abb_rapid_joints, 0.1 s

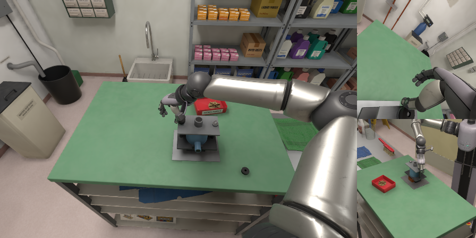R joints 120 61 56 107 -87 -43 15, 527 -163 162, 0 0 -100, 86 51 0, 41, tips 16 12 105, 20 66 105, 6 65 105, -8 34 55. Torso joints 828. Base. Head -22 48. Camera 123 -31 620, 62 -25 -74, -38 -93 0
MoveAbsJ [120.4,60.6,55.8,107.2,-87.3,-42.7,14.7], vmax, fine, tool0;
g_MoveTo 40.8;
Set_thumb [15.5,12.1,104.6];
Set_index [20.1,65.9,105.4];
Set_middle [5.7,65.1,105.2];
Set_ring [-8.2,33.8,55.2];
Set_torso [828.3];
Set_base [0.0,0.0,0.0];
Set_head [-22.1,47.9];

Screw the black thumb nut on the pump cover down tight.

MoveAbsJ [119.2,60.2,56.3,103.1,-84.1,-42.4,9.6], vmax, fine, tool0;
g_MoveTo 35.7;
Set_thumb [13.0,17.4,104.5];
Set_index [20.2,65.3,105.4];
Set_middle [5.7,64.6,105.2];
Set_ring [-8.2,33.8,55.3];
Set_base [0.0,0.1,0.0];
